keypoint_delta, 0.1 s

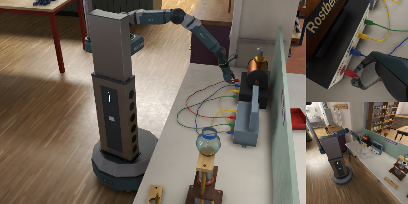R 519 1146 2022, 60 65 46, -20 68 -70, 9, tips 10 29 124, 15 64 126, 6 43 66. Base. Camera 1970, -1 54 84, 100 2 0

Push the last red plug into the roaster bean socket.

R490500503498503499500497505t506501500i500494500m500501508 B500500500
